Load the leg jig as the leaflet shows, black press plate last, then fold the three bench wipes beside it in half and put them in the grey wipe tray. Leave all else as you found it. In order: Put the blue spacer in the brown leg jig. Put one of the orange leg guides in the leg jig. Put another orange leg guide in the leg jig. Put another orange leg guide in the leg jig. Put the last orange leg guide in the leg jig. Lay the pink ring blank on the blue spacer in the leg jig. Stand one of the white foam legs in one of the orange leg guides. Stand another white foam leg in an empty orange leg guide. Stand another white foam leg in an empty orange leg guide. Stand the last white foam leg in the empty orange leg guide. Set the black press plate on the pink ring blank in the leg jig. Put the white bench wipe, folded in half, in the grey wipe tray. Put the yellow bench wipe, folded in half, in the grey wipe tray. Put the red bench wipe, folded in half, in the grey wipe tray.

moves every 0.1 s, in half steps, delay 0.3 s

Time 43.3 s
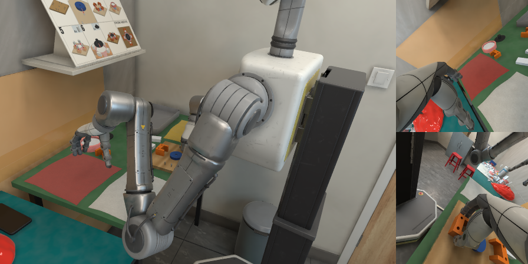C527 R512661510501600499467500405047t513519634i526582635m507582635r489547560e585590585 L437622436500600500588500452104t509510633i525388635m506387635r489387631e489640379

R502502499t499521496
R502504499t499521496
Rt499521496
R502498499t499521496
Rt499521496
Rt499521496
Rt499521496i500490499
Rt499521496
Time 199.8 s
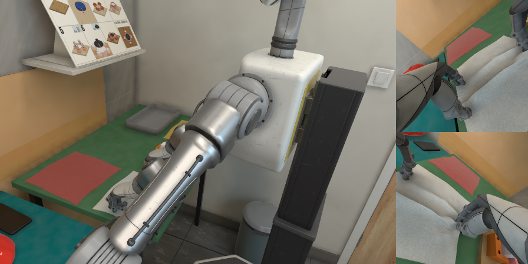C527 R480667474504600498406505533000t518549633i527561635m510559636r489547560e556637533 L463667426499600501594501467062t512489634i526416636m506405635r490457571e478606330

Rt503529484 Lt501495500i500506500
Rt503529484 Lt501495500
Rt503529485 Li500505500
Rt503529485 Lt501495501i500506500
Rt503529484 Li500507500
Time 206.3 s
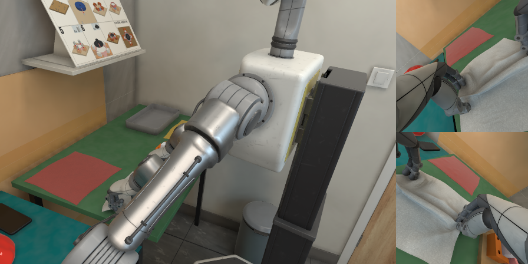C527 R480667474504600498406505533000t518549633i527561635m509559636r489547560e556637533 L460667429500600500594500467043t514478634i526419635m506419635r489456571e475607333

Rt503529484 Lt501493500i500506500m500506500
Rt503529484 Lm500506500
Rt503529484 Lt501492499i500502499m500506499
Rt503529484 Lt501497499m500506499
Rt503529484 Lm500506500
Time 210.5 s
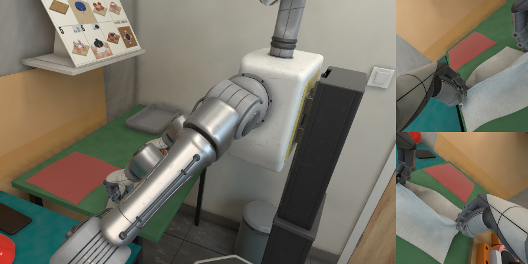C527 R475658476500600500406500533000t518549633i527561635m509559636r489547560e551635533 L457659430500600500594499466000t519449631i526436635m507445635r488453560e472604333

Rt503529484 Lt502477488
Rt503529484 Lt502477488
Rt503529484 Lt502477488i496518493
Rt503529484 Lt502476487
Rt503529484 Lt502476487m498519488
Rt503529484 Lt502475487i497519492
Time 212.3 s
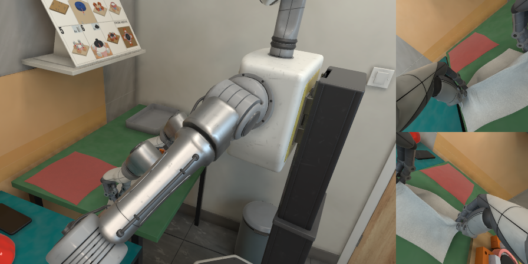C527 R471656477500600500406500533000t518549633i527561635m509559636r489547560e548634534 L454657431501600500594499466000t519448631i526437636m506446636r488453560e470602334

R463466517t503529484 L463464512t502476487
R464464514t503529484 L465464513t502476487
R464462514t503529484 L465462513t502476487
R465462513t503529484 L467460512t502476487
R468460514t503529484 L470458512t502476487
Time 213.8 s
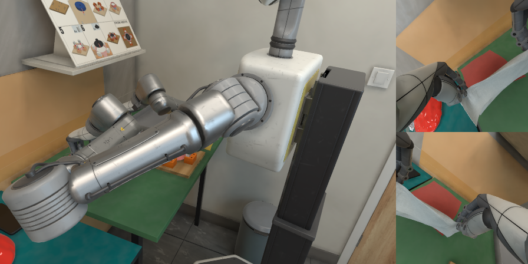C527 R444627487500600500406500533000t518549633i527561635m509559636r489547560e524616535 L427628440501600500594499466000t519448631i526437636m506446636r488453560e452582342

Rt503529484 Lt502476487
Rt503529484 Lt502476487
Rt503529484 Lt502476487
Rt503529484 Lt502476487
Rt503529484 Lt502476487
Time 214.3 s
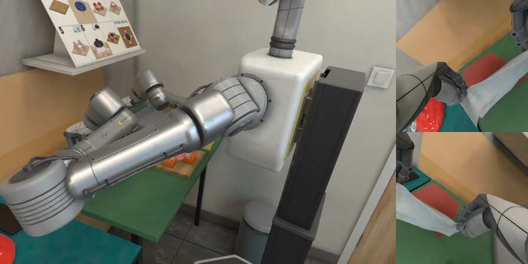C527 R443624487500600500406500533000t518549633i527561635m509559636r489547560e521613537 L426625440501600500594499466000t519448631i526437636m506446636r488453560e451580343

Rt503529484 Lt502476487
Rt503529484 Lt502476487
Rt503529484 Lt502476487
R504498502t503529484 Lt502476487
Rt503529484 Lt502476487
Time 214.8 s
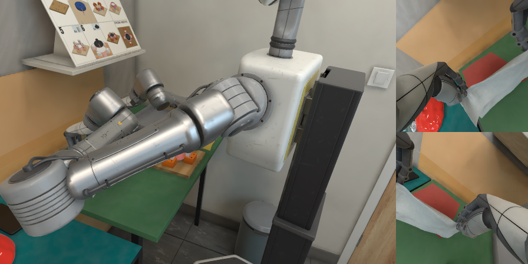C527 R443624487500600500406500533000t518549633i527561635m509559636r489547560e521613537 L426625440501600500594499466000t519448631i526437636m506446636r488453560e451580343

Rt503529484 Lt502476487
Rt503529484 Lt502476487
Rt503529484 Lt502476487
Rt503529484 Lt502476487
Rt503529484 Lt502476487
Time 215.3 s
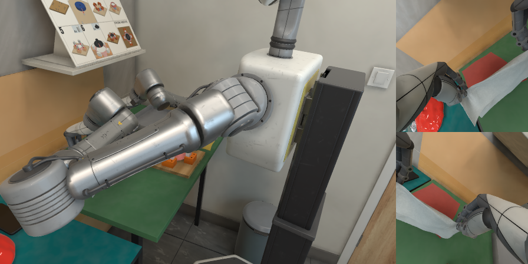C527 R443624487500600500406500533000t518549633i527561635m509559636r489547560e522613537 L426625440501600500594499466000t519448631i526437636m506446636r488453560e451580343

Rt503529484 Lt502476487
Rt503529484 Lt502476487
Rt503529484 Lt502476487
Rt503529484 Lt502476487
Rt503529484 Lt502476487
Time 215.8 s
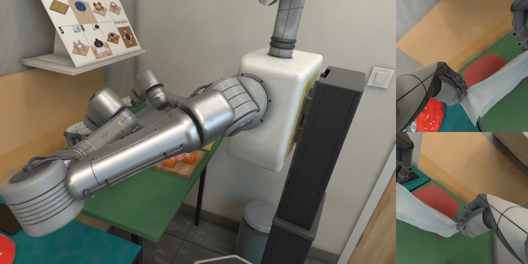C527 R443624487500600500406500533000t518549633i527561635m509559636r489547560e522613537 L426625440501600500594499466000t519448631i526437636m506446636r488453560e451580343

Rt503529484 Lt502476487
Rt503529484 Lt502476487 B500500499
Rt503529484 Lt502476487 B504499489
Rt503529484 Lt502476487 B511497472
Rt503529484 Lt502476487 B518495456
R499502510t503529484 Lt502476487 B522494446
Rt503529484 Lt502476487 B522494445
Rt503529484 Lt502476487 B518495454
Rt503529484 Lt502476487 B512496470
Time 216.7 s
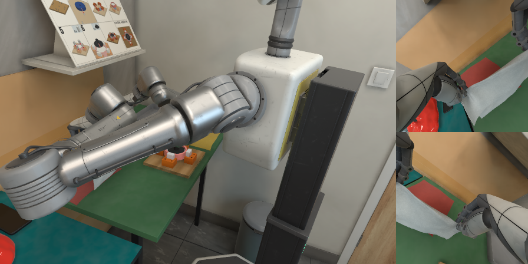C527 R444624500500600500409500540000t518549633i527561635m509559636r489547560e527613544 L424625454500600500591500459000t519448631i526437636m506446636r488453560e441580356

Rt503529484 Lt502476487
Rt503529484 Lt502476487
Rt503529484 Lt502476487
Rt503529484 Lt502476487
Rt503529484 Lt502476487
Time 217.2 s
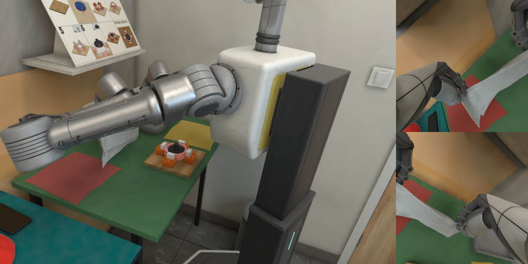C527 R449624525500600500415500553000t518549633i527561635m509559636r489547560e536613556 L423625482500600499585499447000t519448631i526437636m506446636r488453560e426580381

Rt503529484 Lt502476487
Rt503529484 Lt502476487
Rt503529484 Lt502476487
Rt503529484 Lt502476487
Rt503529484 Lt502476487
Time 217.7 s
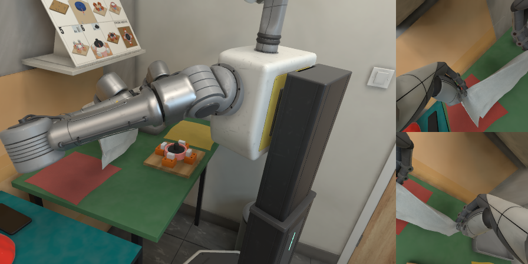C527 R449624524500600500415500553000t518549633i527561635m509559636r489547560e536613556 L422625482501600500585499447000t519448631i526437636m506446636r488453560e426580381

Rt503529484 Lt502476487
Rt503529484 Lt502476487
Rt503529484 Lt502476487
Rt503529484 Lt502476487
Rt503529484 Lt502476487
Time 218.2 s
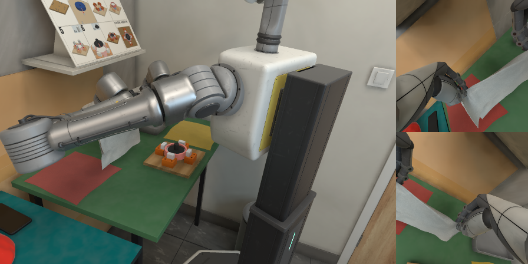C527 R449624524500600500415500553000t518549633i527561635m509559636r489547560e536613556 L422625482500600500585499447000t519448631i526437636m506446636r488453560e426580381

Rt503529484 Lt502476487
Rt503529484 Lt502476487
Rt503529484 Lt502476487
Rt503529484 Lt502476487
Rt503529484 Lt502476487
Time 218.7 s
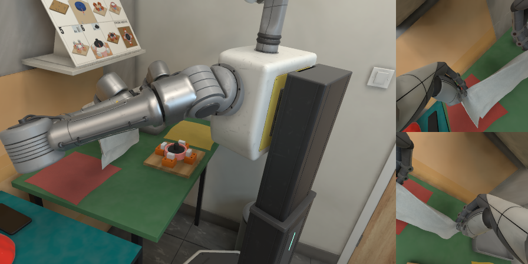C527 R449624524500600500415500553000t518549633i527561635m509559636r489547560e536613556 L422625482500600500585499447000t519448631i526437636m506446636r488453560e426580381

Rt503529484 Lt502476487
Rt503529484 Lt502476487
Rt503529484 Lt502476487
Rt503529484 Lt502476487
Rt503529484 Lt502476487
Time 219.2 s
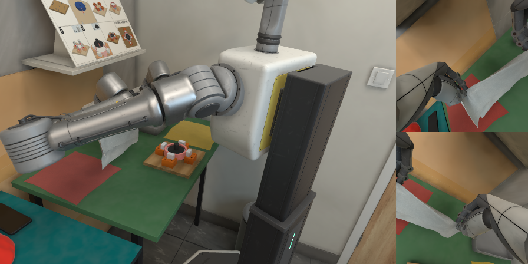C527 R449624524500600500415500553000t518549633i527561635m509559636r489547560e536613556 L422625482500600500585499447000t519448631i526437636m506446636r488453560e426580381

Rt503529484 Lt502476487
Rt503529484 Lt502476487
Rt503529484 Lt502476487
R503498505t503529484 L505498504t502476487
R506496520500498500500t503529484 L508496519500498500500t502476487
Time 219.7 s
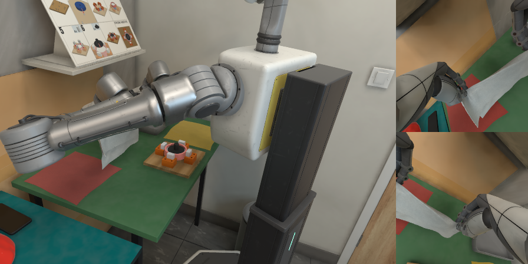C527 R449624524500600500415500553000t518549633i527561635m509559636r489547560e536613556 L422625482500600500585499447000t519448631i526437636m506446636r488453560e426580381

R511494538t503529484 L512494537t502476487
R513494556500496500500t503529484 L518492553500496500500t502476487
R515494567500494500500t503529484 L522490562500494500500t502476487
R515492574t503529484 L524490570498494501500t502476487
R515492578498496501500t503529484 L524490573499496503500t502476487
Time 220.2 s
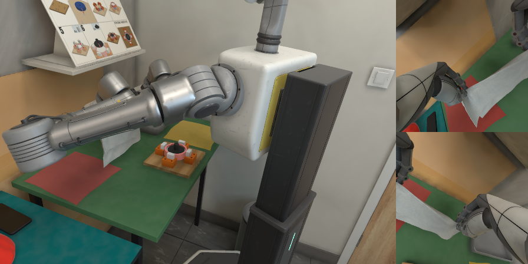C527 R449623527500600500415500552000t518549633i527561635m509559636r489547560e538612558 L423625484501600500585499448000t519448631i526437636m506446636r488453560e425582386

R516492580499494503500t503529484 L525488575501496502500t502476487e496512593
R516490580501494502500t503529484 L525488575500494500500t502476487e499508594
R515490578500494500500t503529484 L525488575500494500500t502476487e504508593
R515492578500494500500t503529484 L525490575501494502500t502476487e509506590
R518494579501494502500t503529484 L525492575501494502500t502476487e512504588
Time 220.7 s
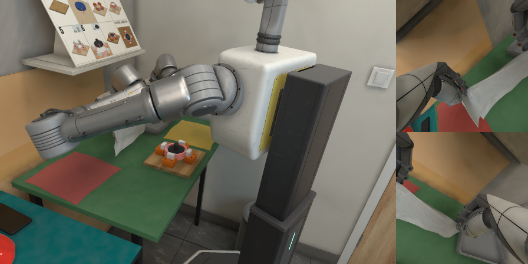C527 R453622548500600500412500547000t518549633i527561635m509559636r489547560e549610568 L429623504500600500588500452000t519448631i526437636m506446636r488453560e423588409

R521494577501496502500t503529484 L526494573501496502500t502476487e517502584
R523496578500496500500t503529484 L529496574501496502500t502476487e520502582
R523498576t503529484 L528496572t502476487e524502580
R525500575500498500500t503529484 L528498572502496499500t502476487e524498577
R525498575501496502500t503529484 L526500573502496499500t502476487
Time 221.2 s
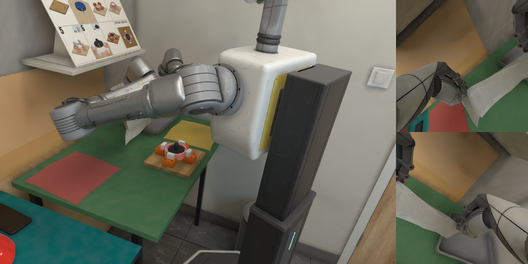C527 R457621570500600500410500543000t518549633i527561635m509559636r489547560e560605578 L435621525500600499590500457000t519448631i526437636m506446636r488453560e425590434

R525500575501496502500t503529484 L526500573t502476487
R525500575500496500500t503529484 L528498572501498502500t502476487
R523498576500496500500t503529484e526474519 L528498572501496502500t502476487
R520498563t503529484e523478516 L524498563503496501500t502476487
R512498533t503529484 L514500532t502476487
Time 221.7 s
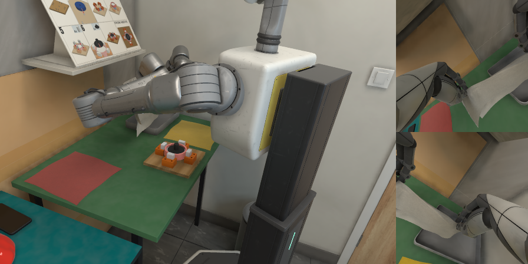C527 R463621591500600500408500539000t518549633i527560635m509559636r489547560e570601584 L442621546500600499592499460000t519448631i526437636m506446636r488453560e433589455

Rt503529484 L503500505t502476487
Rt503529484 Lt502476487
R499496496t503529484 Lt502476487
Rt503529484 Lt502476487
Rt503529484 Lt502476487
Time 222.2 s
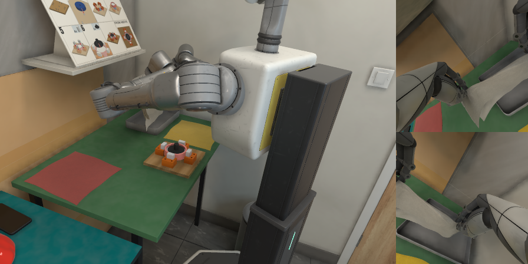C527 R467621604500600500407500538000t518549633i527560635m509559636r489547560e575597587 L447621559500600499593500463000t519448631i526437636m506446636r488453560e439587467

Rt503529484 L501498497t502476487
Rt503529484 Lt502476487
Rt503529484 Lt502476487
Rt503529484 Lt502476487
Rt503529484 Lt502476487
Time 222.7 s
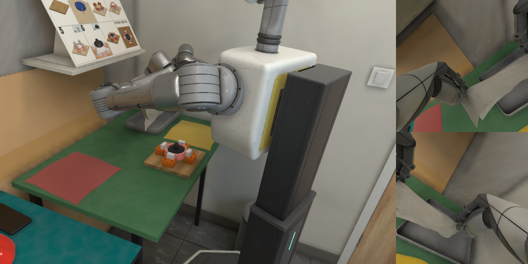C527 R467621605500600500407500538000t518549633i527560635m509559636r489547560e575597587 L447621559500600500593500462000t519448631i526437636m506446636r488453560e439587467

Rt503529484 Lt502476487
Rt503529484 Lt502476487
Rt503529484 Lt502476487
R501498497t503529484 L502498499t502476487
R503498508500498500500t503529484 L504498507t502476487
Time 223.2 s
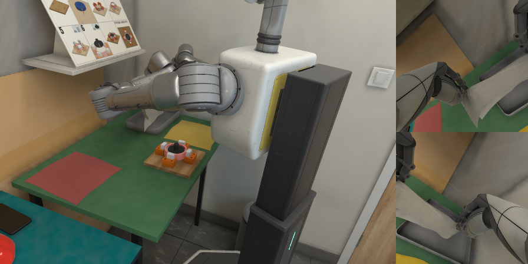C527 R467621604500600500407500538000t518549633i527560635m509559636r489547560e575597587 L447621559500600500593500463000t519448631i526437636m506446636r488453560e439587467

R508498519t503529484 L506498517500498500500t502476487
R510498529t503529484 L510500529t502476487
R512500537501498502500t503529484 L514500536t502476487
R514500543t503529484 L516500542501498502500t502476487e526484540
R515500545500498500500t503529484 L517500544t502476487e529482541
R516500547500496500500t503529484 L517498544502498499500t502476487e527472542
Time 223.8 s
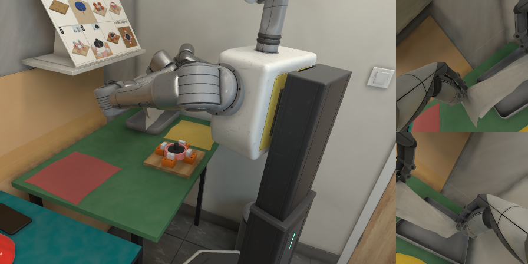C527 R469621610500600500407500537000t518549633i527560635m509559636r489547560e576596588 L449621564500600499593500463000t519448631i526437636m506446636r488453560e442587471

R514498543t503529484 L515500541502496499500t502476487e523464540
R509498525t503529484 L509498525t502476487e515474526
Rt503529484 Lt502476487
Rt503529484 Lt502476487
Rt503529484 Lt502476487
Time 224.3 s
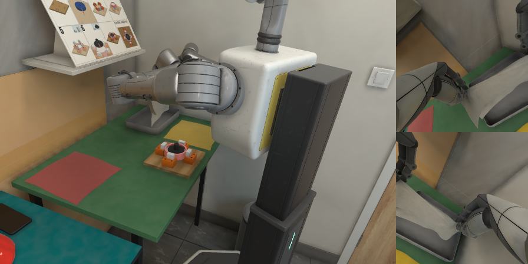C527 R472622622500600499406500534000t518549633i527560635m509559636r489547560e579592590 L453622576500600499594500466000t519448631i526437636m506446636r488453560e449580482

Rt503529484 Lt502476487
Rt503529484 Lt502476487
R501498497t503529484 L501498497t502476487
R499498496t503529484 L499498496t502476487
Rt503529484 Lt502476487
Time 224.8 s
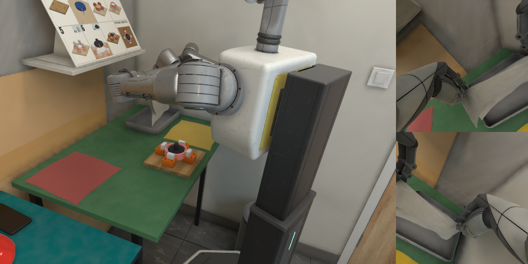C527 R473622622500600500406500534000t518549633i527560635m509559636r489547560e579592590 L453622577500600500594500466000t519448631i526437636m506446636r488453560e449579482

Rt503529484 Lt502476487
Rt503529484 Lt502476487
Rt503529484 Lt502476487
Rt503529484 Lt502476487
Rt503529484 Lt502476487
R503500508t503529484 L504500507t502476487
R510504527500498500500t503529484 L510504527t502476487
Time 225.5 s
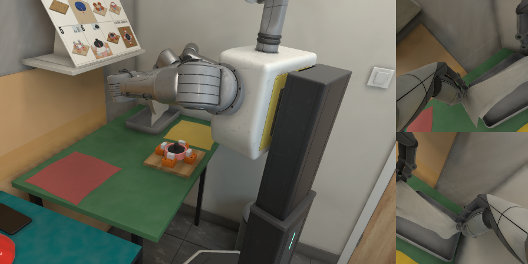C527 R472622622500600500406500534000t518549633i527560635m509559636r489547560e579592590 L453622577500600500594500466000t519448631i526437636m506446636r488453560e449579482

R513514535t503529484 L513514535500498500500t502476487
R512530526t503529484 L512530526t502476487
R508538512t503529484 L505540511501500502500t502476487
R504536502t503529484 L500538500t502476487
R502530496t503529484 L501530497t502476487
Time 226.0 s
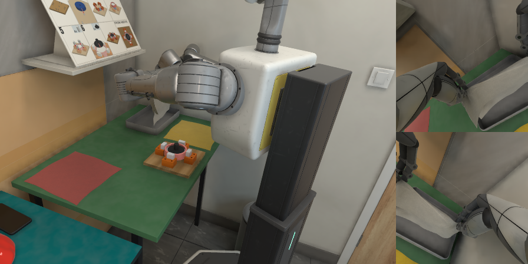C527 R474625628500600499406500534000t518549633i527560635m509559636r489547560e579591590 L455625582500600499594499467000t519448631i526437636m506446636r488453560e454579487

R502522496t503529484 L501522497t502476487
R503512498t503529484 L501514497t502476487
R502504496t503529484 Lt502476487
Rt503529484 Lt502476487
Rt503529484 Lt502476487
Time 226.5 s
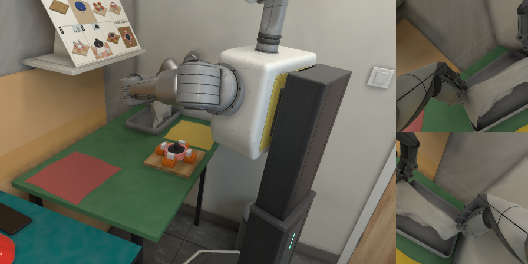C527 R475634629500600499406500534000t518549633i527560635m509559636r489547560e580595588 L455634584500600500594500467000t519448631i526437636m506446636r488453560e458583488

Rt503529484 Lt502476487
Rt503529484 Lt502476487
Rt503529484 Lt502476487
Rt503529484 Lt502476487
Rt503529484 Lt502476487
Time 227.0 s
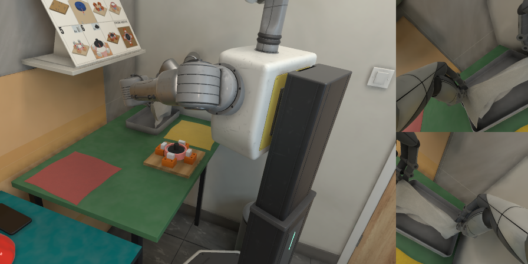C527 R475634629500600500406500534000t518549633i527560635m509559636r489547560e580596588 L455634584500600500594500467000t519448631i526437636m506446636r488453560e458583487

Rt503529484 Lt502476487
Rt503529484 Lt502476487
R501496497t503529484 L501498494t502476487
Rt503529484 Lt502476487
Rt503529484 Lt502476487
Rt503529484 Lt502476487
Rt503529484 Lt502476487
R501496497t503529484 L501496497t502476487
R502492496t503529484 L501492494t502476487
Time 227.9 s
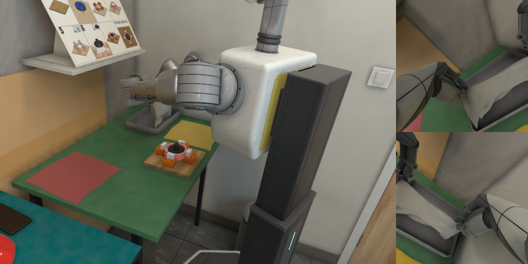C527 R475634629500600500406500534000t518549633i527560635m509559636r489547560e580596588 L455634583500600500594500467000t519448631i526437636m506446636r488453560e458584487

R507486493t503529484 L503486493t502476487
R512482492t503529484 L505482492t502476487
R514480493t503529484 L507480493t502476487
R516478492t503529484 L509480492t502476487
R520480490t503529484 L512482490t502476487e498488504
R523492487t503529484 L513492491t502476487
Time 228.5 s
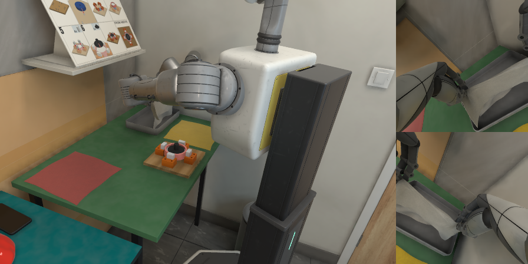C527 R477632629500600500406500534000t518549633i527561635m509559636r489547560e582595589 L456632583500600500594500467000t519448631i526437636m506446636r488453560e457583487

R522506490t503529484 L512504492t502476487
R509514496t503529484 L502514496t502476487
R491516501t503529484 L491518501t502476487
R482518502t503529484 L484518501t502476487
R481516503t503529484 L482516502t502476487
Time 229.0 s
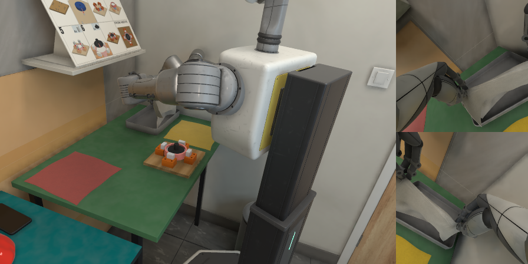C527 R482630626500600500406500534000t518549633i527561635m509559636r489547560e587595589 L459630582500600500594500467000t519448631i526437636m506446636r488453560e456582487

R479514504t503529484 L479514501t502476487
R480512506t503529484 L482512502t502476487
R480512506t503529484 L481512503t502476487
R479510504t503529484 L481512503t502476487
R481508503t503529484 L482510502t502476487
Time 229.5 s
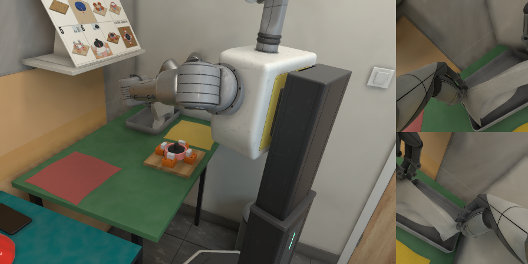C527 R477635628500600499406500534000t518549633i527561635m509559636r489547560e583596588 L455635583500600499594500467000t519448631i526437636m506446636r488453560e457584487

R483506504t503529484 L484508501t502476487
R489506502t503529484 L490504499t502476487
R493502500t503529484 L493502500t502476487
R496500498t503529484 L496500498t502476487
Rt503529484 Lt502476487
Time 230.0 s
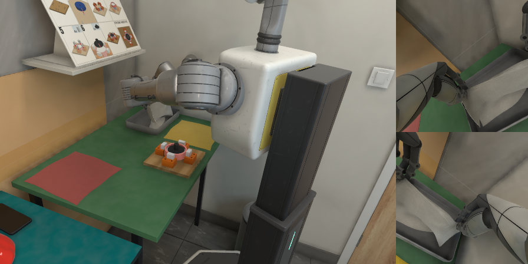C527 R472638630500600499406500534000t518549633i527561635m509559636r489547560e576597587 L450638585500600499594500467000t519448631i526437636m506446636r488453560e458584487

Rt503529484 Lt502476487
R501496497t503529484 Lt502476487
Rt503529484 Lt502476487
Rt503529484 L501498497t502476487
Rt503529484 Lt502476487
